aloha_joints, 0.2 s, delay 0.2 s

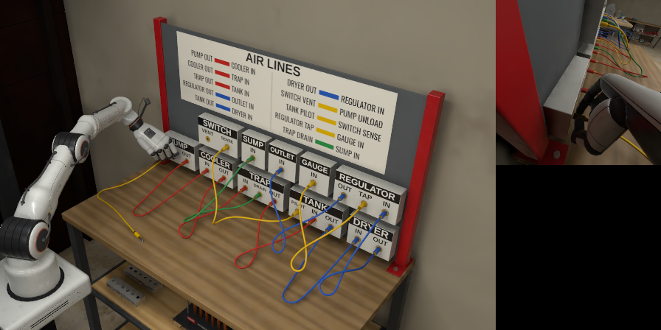R joints -26 64 38 -74 98 107, 844 193 63, 41 -2 -91, -7 -100 -1, 0, tips 21 52 153, 26 81 157, 10 64 89, -14 61 79, -31 60 72. Torso joints 439. Base. Camera -508 -1279 1251, 67 52 -53, 62 -79 0
[-0.462, 1.126, 0.666, -1.284, 1.712, 1.870, 0.00, 0.021, 0.052, 0.153, 0.026, 0.081, 0.157, 0.010, 0.064, 0.089, -0.014, 0.061, 0.079, -0.031, 0.060, 0.072, 0.439, 0.000, 0.000, 0.000]

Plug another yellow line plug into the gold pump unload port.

[-0.467, 1.090, 0.730, -1.276, 1.689, 1.900, 0.06, 0.021, 0.044, 0.154, 0.025, 0.089, 0.157, 0.010, 0.063, 0.092, -0.014, 0.060, 0.081, -0.031, 0.059, 0.074, 0.438, 0.000, 0.000, 0.000]
